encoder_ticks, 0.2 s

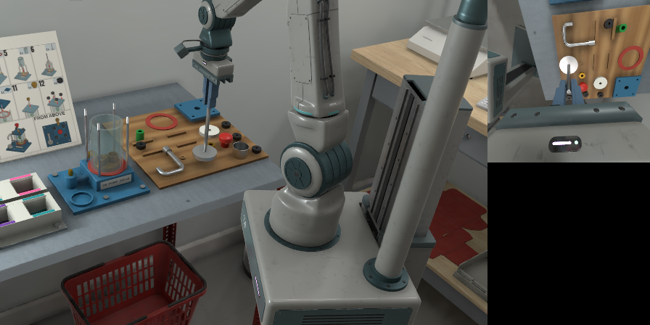R joints 51 11 -13 121 3 49 -94, 240 -352 1046, 0 0 -100, 47 -88 0, 10. Torso joints 555. Base. Camera 406 967 1750, -17 -82 -55, -99 13 12
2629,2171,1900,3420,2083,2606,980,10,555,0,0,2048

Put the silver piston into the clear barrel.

2615,2116,1900,3356,2065,2721,1006,7,555,0,0,2048
